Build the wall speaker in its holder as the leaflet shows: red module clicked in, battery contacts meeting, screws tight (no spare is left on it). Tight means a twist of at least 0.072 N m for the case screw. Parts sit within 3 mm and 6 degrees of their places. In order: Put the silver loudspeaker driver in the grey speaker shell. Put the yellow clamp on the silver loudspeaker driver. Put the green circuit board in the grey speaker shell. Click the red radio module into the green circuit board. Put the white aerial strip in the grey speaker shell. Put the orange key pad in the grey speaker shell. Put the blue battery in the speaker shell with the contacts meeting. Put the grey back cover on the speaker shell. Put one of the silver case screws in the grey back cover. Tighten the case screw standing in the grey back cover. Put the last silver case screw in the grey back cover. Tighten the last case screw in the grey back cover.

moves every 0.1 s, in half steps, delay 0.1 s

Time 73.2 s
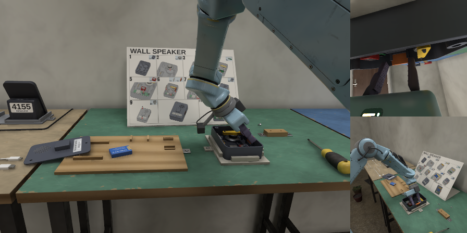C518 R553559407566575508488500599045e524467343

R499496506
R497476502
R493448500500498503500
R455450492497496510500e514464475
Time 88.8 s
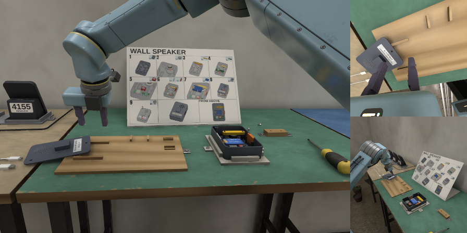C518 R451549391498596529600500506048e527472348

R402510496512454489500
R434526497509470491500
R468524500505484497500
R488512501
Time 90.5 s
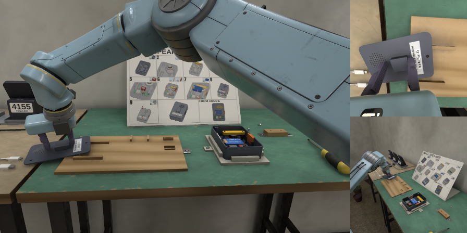C518 R432563391496594535593491535048e507489347

R500500500500500500460
R500500500500500500461
hold
hold
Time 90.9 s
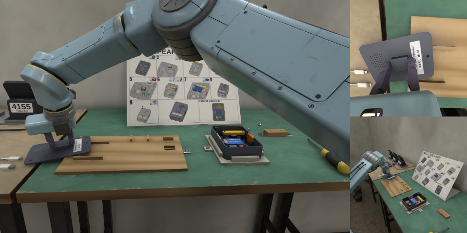C518 R432563391495593535593492535035e508489347

hold
hold
R503472500500502500500
R514446502498506501500
R554448504495524503500
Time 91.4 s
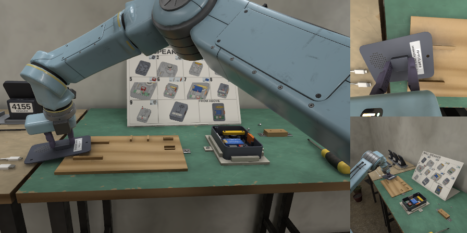C518 R433561391495593535594492534035e508488346

R598470507489544505500e570448517
R619484510489554505500e584452522
R621492508490558507500
R619494507492558506500
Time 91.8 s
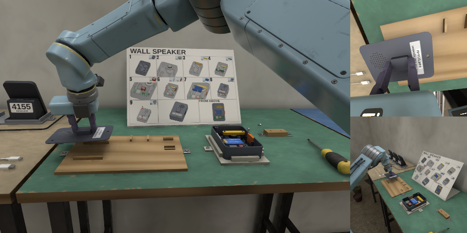C518 R451553393501595530600496507035e521477349

R622494507492558503500
R622494507494558502500
R622494507496558501500
R622492507496558501500e568470496
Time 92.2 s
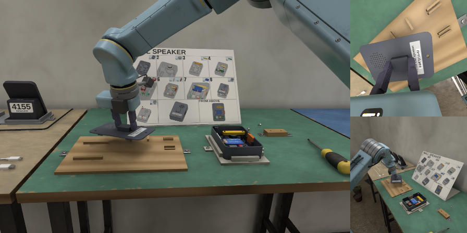C518 R477552394510597523593499464035e538467349

R621492508497558500500e567474495
R621494508499558498500e559474490
R618492508501556494500e552474488
R619492510501556494500
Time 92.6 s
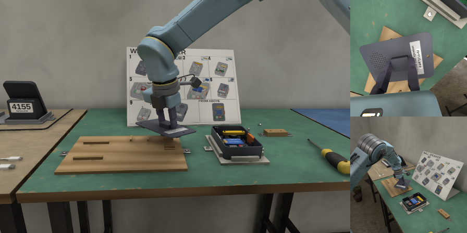C518 R504551397518597514568498427035e552460348

R621494508504556495500
R619494507505556494500
R609496506504552492500
R584508505503540493500
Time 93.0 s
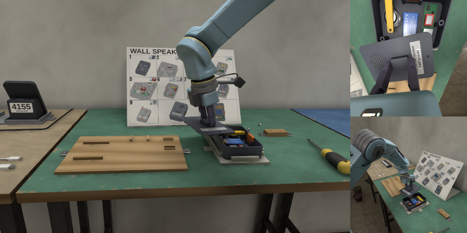C518 R530549399527596507532498405035e562456345

R551518503504524495500
R521516502502510496500
R506506501
hold
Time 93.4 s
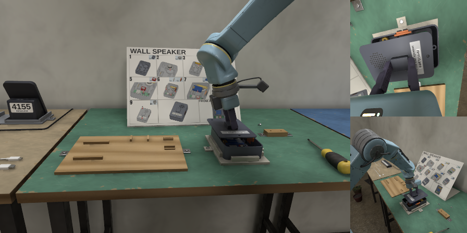C518 R543552400531595503511499401035e566456345

hold
R507500493501500502500
R513502484502500503500
R515504480504500502500
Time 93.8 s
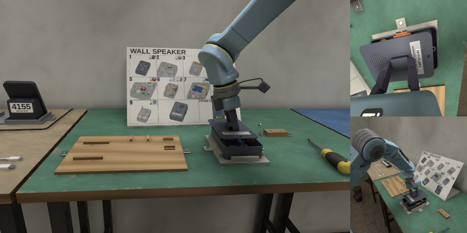C518 R544552399531595503511500401035e566455344

R513506484506500498500
R508508490505500497500
R501510494502500496500
R499508496
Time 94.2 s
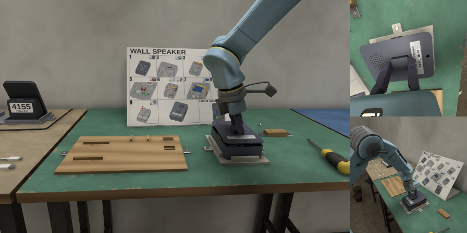C518 R546554396532595507511503401035e567453342

R498502494
R498500497498500501500
R498504501496500505500
R501508502496500505500e516510509
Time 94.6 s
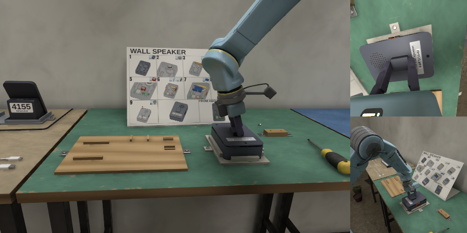C518 R546554395532595506511502401035e567453342

R503508500497500502500
R500504500498500501500
hold
hold
R500502500501500502510
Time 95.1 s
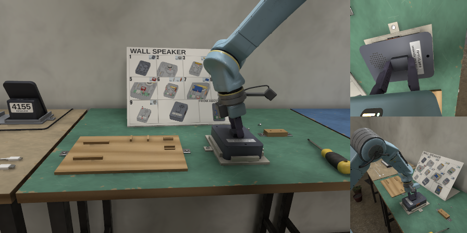C518 R546555395530595504511500401035e569455343

R500502500501500502508
hold
hold
hold
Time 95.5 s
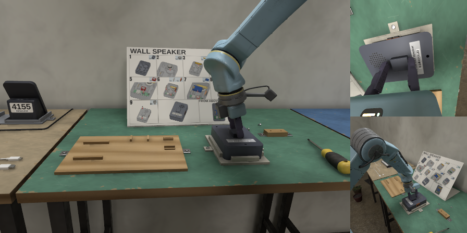C518 R546556395530595504511501401043e569455343

R499496496
R501482494
R503458500
R513456525496494505479
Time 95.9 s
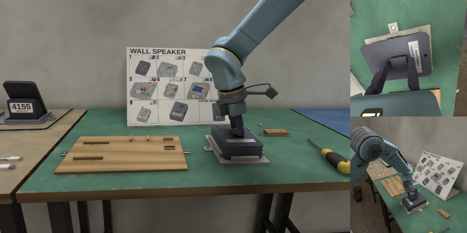C518 R546553394530595504511501401043e569453342

R529478563492484513500
R544504591491478519500
R549518598492476520500
R547522599495474521500
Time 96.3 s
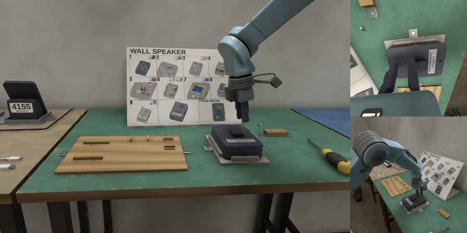C518 R553549409520598502523497403022e576457345

R548524600495474521500
R545528593497476519500
R540536582497478517500
R528542561499484513500
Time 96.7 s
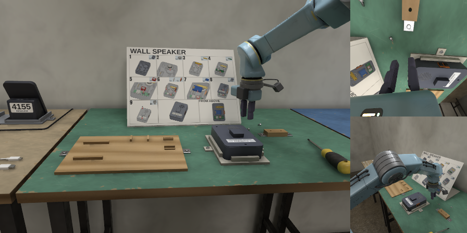C518 R563555430505600500541498409022e585473356

R514548534500492507500
R504536512e510534515
R500516503500498500500e507514503
hold
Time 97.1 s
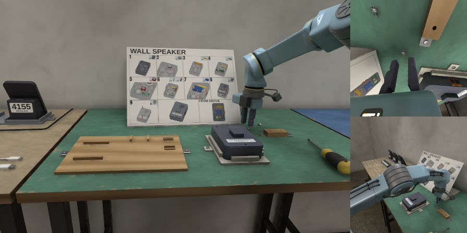C518 R566563436500600500547500411022e588486362

hold
hold
R506506505500496500494
R512510511500492500500
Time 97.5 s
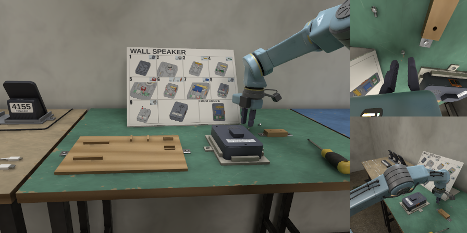C518 R566563436500600500547500412022e588486362

R515512511500492500500
R514510512500492500500
R509516509
R501522504
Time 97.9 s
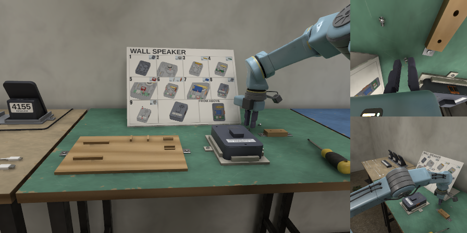C518 R569566439500600500552500415016e588489363

R498514501
R498508501
hold
hold
